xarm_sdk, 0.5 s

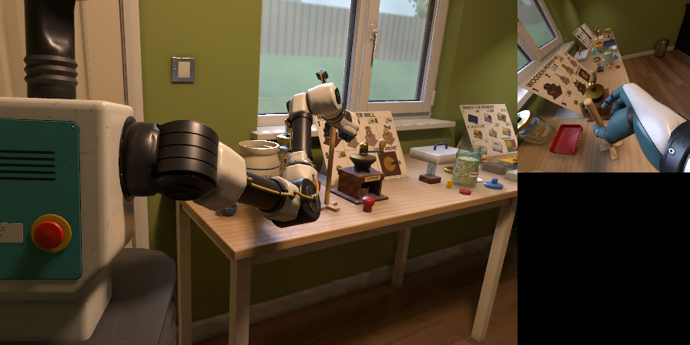R 651 -574 251, 74 10 -67, 13 -99 0, 22, tips 15 21 124, 15 72 125, 6 43 74, -10 40 66, -21 39 59. Base. Camera -515 -254 461, 96 -7 -28, -6 -100 4
arm.set_servo_cartesian([650.5, -574.3, 250.6, -179.8, -48.3, 7.5])
arm.set_gripper_position(191)
arm.move_thumb(15.1, 21.3, 124.0)
arm.move_index(15.3, 72.2, 125.1)
arm.move_middle(6.1, 43.4, 74.4)
arm.move_ring(-9.7, 40.1, 66.1)
arm.move_little(-20.9, 39.4, 59.3)
base.move(0.0, 0.0, 0.0)

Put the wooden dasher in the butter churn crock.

arm.set_servo_cartesian([664.3, -573.4, 249.3, -179.8, -48.7, 7.4])
arm.set_gripper_position(190)
arm.move_thumb(15.3, 22.1, 124.0)
arm.move_index(14.7, 72.7, 125.0)
arm.move_middle(6.0, 43.4, 74.2)
arm.move_ring(-9.8, 40.2, 66.5)
arm.move_little(-21.5, 39.6, 59.3)
base.move(0.1, -0.1, 0.0)
